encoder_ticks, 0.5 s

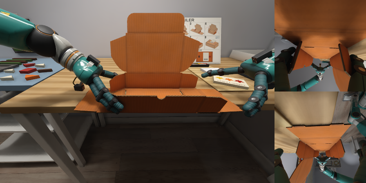R joints 77 85 -87 95 -25 48 -13, 461 -253 837, 4 77 -64, -100 3 -2, 126, tips 0 -97 130, 12 97 132, -12 97 132. L joints 86 63 -89 100 -40 32 12, 462 48 828, -5 -79 -62, 100 -6 -1, 126, tips 0 84 141, 12 -71 146, -12 -79 144. Torso joints 439. Base. Head 0 32. Camera 194 0 999, 85 0 -53, 0 -100 0
2929,3018,1055,3130,1762,2591,1905,126,0,-97,130,12,97,132,-12,97,132,3023,2762,1033,3184,1592,2408,2187,126,0,84,141,12,-71,146,-12,-79,144,439,0,0,2048,2048,2411

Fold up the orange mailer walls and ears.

2945,2993,1050,3158,1737,2551,1945,126,0,-79,144,12,78,144,-12,78,144,3023,2762,1033,3183,1592,2408,2187,126,0,82,142,12,-68,147,-12,-78,145,439,0,0,2048,2048,2411
